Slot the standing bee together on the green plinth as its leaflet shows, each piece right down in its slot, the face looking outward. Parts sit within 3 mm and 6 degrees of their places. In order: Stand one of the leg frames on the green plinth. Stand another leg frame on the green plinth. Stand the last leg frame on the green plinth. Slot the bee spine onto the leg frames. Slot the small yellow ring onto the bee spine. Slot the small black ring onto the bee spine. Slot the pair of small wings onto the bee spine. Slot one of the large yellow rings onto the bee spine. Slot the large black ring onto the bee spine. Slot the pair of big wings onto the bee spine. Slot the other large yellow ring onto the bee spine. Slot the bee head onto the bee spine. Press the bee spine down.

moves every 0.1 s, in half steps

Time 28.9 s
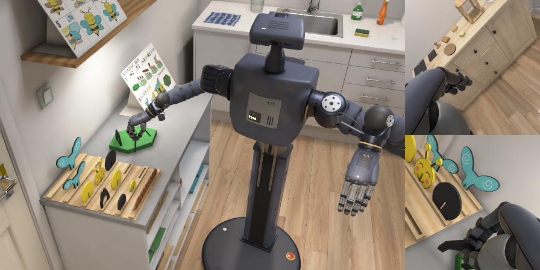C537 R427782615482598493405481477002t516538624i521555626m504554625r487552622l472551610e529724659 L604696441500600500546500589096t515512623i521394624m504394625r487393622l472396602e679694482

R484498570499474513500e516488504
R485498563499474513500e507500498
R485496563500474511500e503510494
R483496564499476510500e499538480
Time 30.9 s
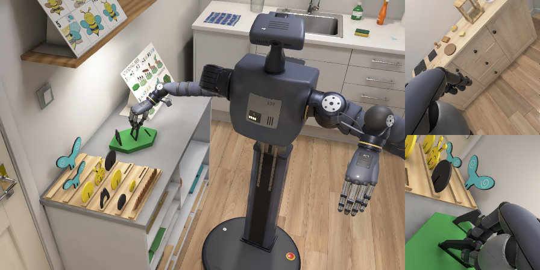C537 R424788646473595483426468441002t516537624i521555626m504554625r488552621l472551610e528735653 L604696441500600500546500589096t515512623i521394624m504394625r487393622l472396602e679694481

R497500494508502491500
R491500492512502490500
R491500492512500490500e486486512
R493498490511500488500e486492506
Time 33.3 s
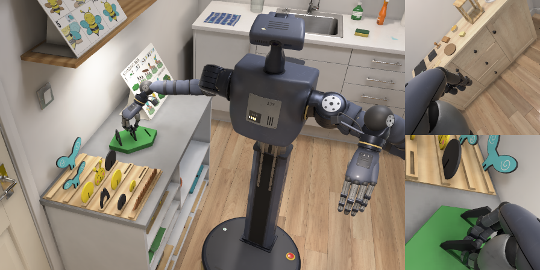C537 R419790643499600499421499439008t515534624i521558625m504557625r488555621l472554610e515735654 L604696441500600500546500589096t515512623i521394624m504394625r487393622l472396602e679694481

Rt500494500i500507500m500508500r500509500l501510500
Rt500496500r500509500l500511500
Rm500504501l500509500
R500494500
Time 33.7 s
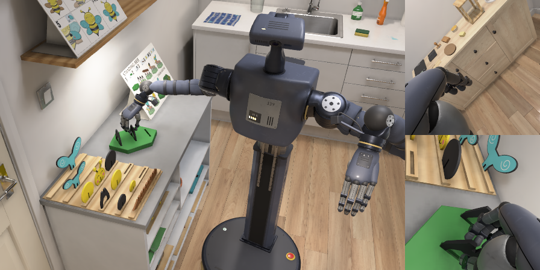C537 R419790643499600499421499439020t515530624i521564625m504564625r488564621l472566610e515735654 L604696441500600500546500589096t515512623i521394624m504394625r487393622l472396602e679694481

R499474499e501510493
R500450494e501524482
R498432476500506500500e501520484
R493428452500512500500t500499500i500501500m500501500r500501500l500501500
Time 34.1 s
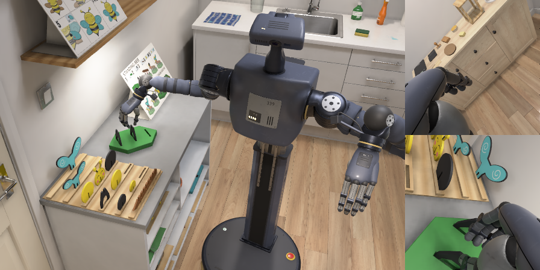C537 R418779639499600499419498441020t515529624i521564625m504564626r488564621l472567610e515738652 L604696441500600500546500589096t515512623i521394624m504394625r487393622l472396602e679694481

R490448427500518500500
R486476407500522500500r500501500
R484496397499524499500
R483502396499526499500
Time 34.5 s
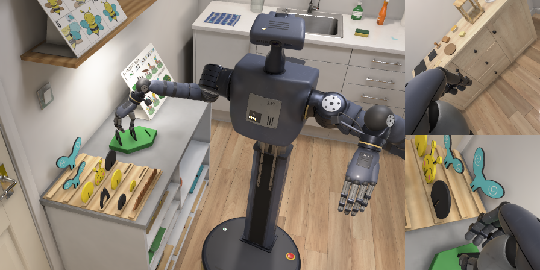C537 R416774622499600499411499453022t515529624i521565625m504565626r488566622l472568610e513741650 L604696441500600500546500589096t515512623i521394624m504394625r487393622l472396602e679694481

R483504396500526500500e469540460
R486504396500526500500e462544453
R486504396500526500500e458544449
R484504397500526500500
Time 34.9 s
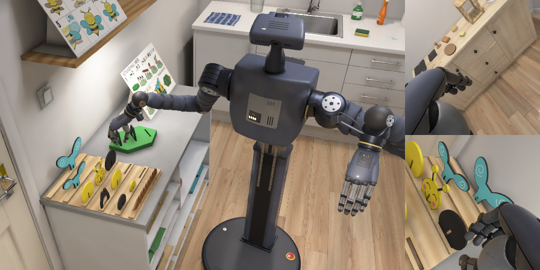C537 R412775596499600499403499474022t515529624i521565625m504565626r488566622l472568610e505750640 L604696441500600500546500589096t515512623i521394624m504394625r487393622l472396602e679694481

R484504397500526500500
R484506397500526500500
R484506397501524499500
R486506396500524497500
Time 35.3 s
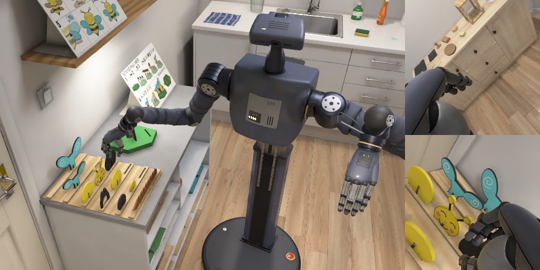C537 R409776574500600500400500493022t515529624i521565625m504565626r488566622l472568610e494757625 L604696441500600500546500589096t515512623i521394624m504394625r487393622l472396602e679694481

R486504396500526500500
R486504396500526500500
R484504397500524500500
R484504397500524500500
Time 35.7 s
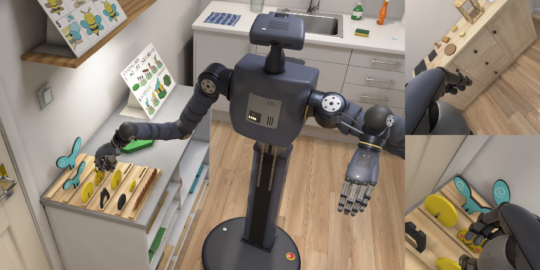C537 R406777554500600500401500510022t515529624i521565625m504565626r488566622l472568610e483761605 L604696441500600500546500589096t515512623i521394624m504394625r487393622l472396602e679694481

R486506399500524500500
R488508406499524499500
R491518434499516499500e484494438
R496526466500508500500
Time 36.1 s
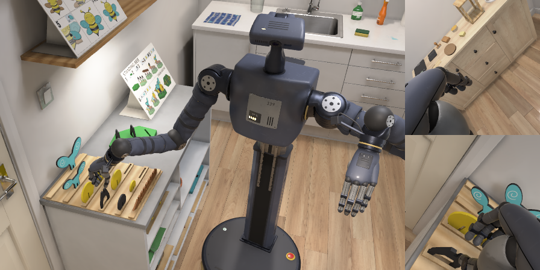C537 R404780534501600500404501527022t515529624i521565625m504565626r488566622l472568610e477761585 L604696440500600500546500589096t515512623i521394624m504394625r487393622l472396602e679694481

R498518490
hold
hold
R500502500
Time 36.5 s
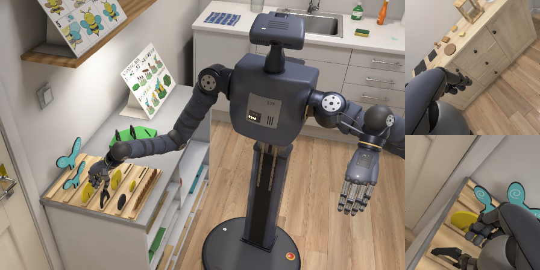C537 R404782533500600500404500528022t515529624i521565625m504565626r488566622l472568610e477761584 L604696441500600500546500589096t515512623i521394624m504394625r487393622l472396602e679694481

R500506500t500501500m500499500r500498500l500497500
R501522501t500505499i499497499m500498499
R500540503t500502500i500498500m500498500
R499546501t500504499m500499499
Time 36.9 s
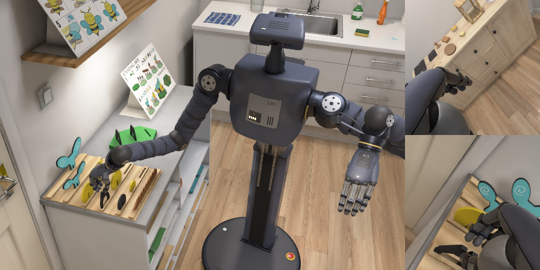C537 R404788533500600500404500528017t515531624i521563625m504563625r488564622l472565610e479762585 L604696441500600500546500589096t515512623i521394624m504394625r487393622l472396602e679694481

R500542500t500501500i500499500m500497500r500497500l500495500
R501526499t499503500i500495500m500495500r500495500l500494500
R501510499r500495500l500493500
R500502500t500503500i500496500m500495500r500495500l500493499
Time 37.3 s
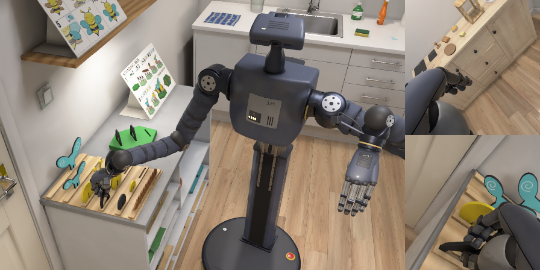C537 R404792533500600500404500527010t515534624i521559625m504559625r488559622l472558610e480763585 L604696440500600500546500589096t515512623i521394624m504394625r487393622l472396602e679694481

Rt500503500i500495500m500495500r500495500l501494499
Rt500503500i500495500m500495500r500495500
Rt500503500i500495500m500495500r500495500
Rt500501500i500498500m500499500r500495500l500498500
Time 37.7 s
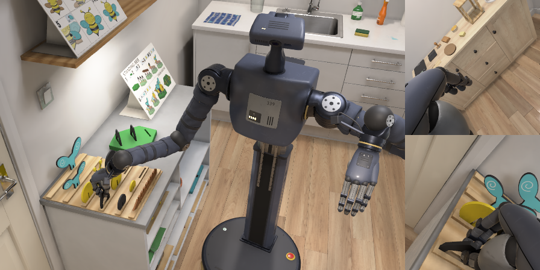C537 R404792533500600500404500527004t515535625i521554626m504554626r488553622l473553609e481763585 L604696441500600500546500589096t515512623i521394624m504394625r487393622l472396602e679694481

Rt501506498i499498499m500500499r500498500
Rt501511496i499497498m500499498r500498499
Rt501513496i499496498r500498499
Rt501511496m500497499
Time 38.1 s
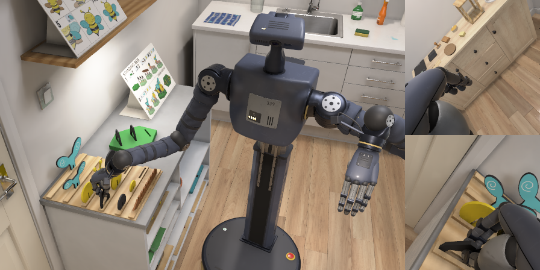C537 R404793533500600500404500527003t515537624i520554625m504554625r487553622l473552609e481763585 L604696441500600500546500589096t515512623i521394624m504394625r487393622l472396602e679694481

Ri500495498l500499500
R500494500r501496498
R500474500t501511497
R499446501
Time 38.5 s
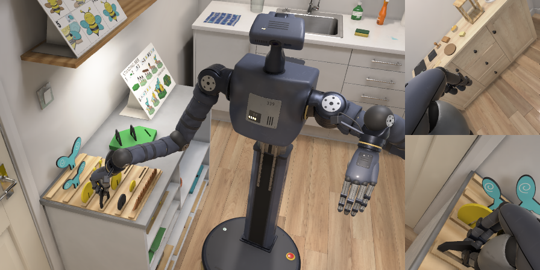C537 R404789533500600500404500527002t515537624i521554625m504554625r488552622l473551609e480762585 L604696441500600500546500589096t515512623i521394624m504394625r487393622l472396602e679694481

R500420506
R505406513501498501500i500493498r500499500
R511410535500492503500e480488527
R517424560500486506500e490494557
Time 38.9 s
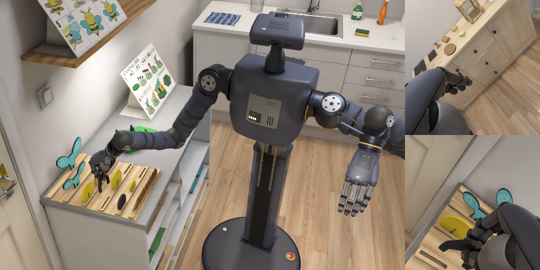C537 R405770538498600500403498524002t516537624i522555626m504554625r487552622l473551609e476760587 L604696440500600500546500589096t515512623i521394624m504394625r487393622l472396602e679694482

R523452583499482507500e516502582
R528478595499480507500
R530492602500478508500
R531498604500476508500
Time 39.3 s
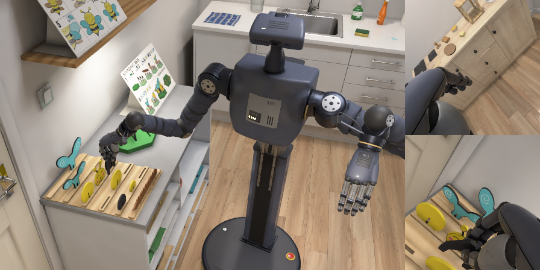C537 R411765559492600498401492508002t516537624i522555626m504554625r487552622l473551609e483761607 L604696441500600500546500589096t515512623i521394624m504394625r487393622l472396602e679694482

R530502602500476508500
R530502602500478508500
R531502604500478508500t499510496r500498499
R531502604499478510500
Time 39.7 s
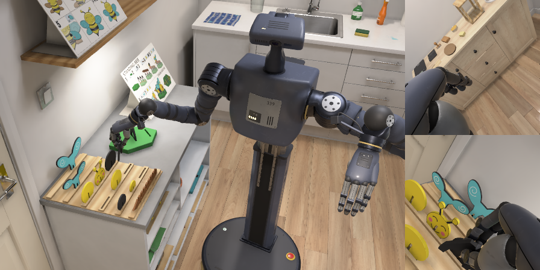C537 R417765582486599496402486490002t515537624i522555626m504554625r487552622l473551609e503758627 L604696441500600500546500589096t515512623i521394624m504394625r487393622l472396602e679694482

R530502602499478510500
R530500602500478508500
R528500604499478507500
R528502604497478509500
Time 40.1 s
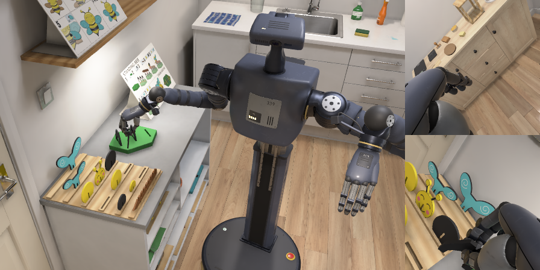C537 R422765601481598493405480476002t515537624i522555626m504554625r487551622l473551609e523747643 L604696441500600500546500589096t515512623i521394624m504394625r487393622l472396602e679694482

R531502604499478510500
R530502605499478510500e569448524
R528500604499478510500e551490490
R528502601499478507500e532518475
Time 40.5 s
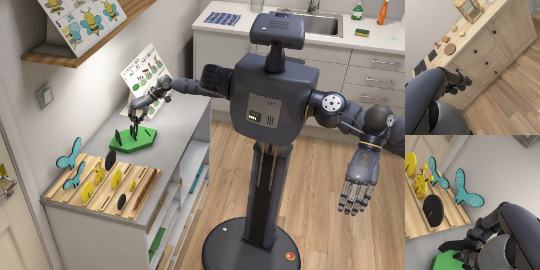C537 R429765627475596488413472459002t515537624i522554626m504553625r487551622l473551609e539737649 L604696441500600500546500589096t515512623i521394624m504394625r487393622l472396602e679693482

R528502601499476507500e512526476
R528504601499476510500e498520484
R527516591499478510500e493508496
R523530577500482506500e487502502
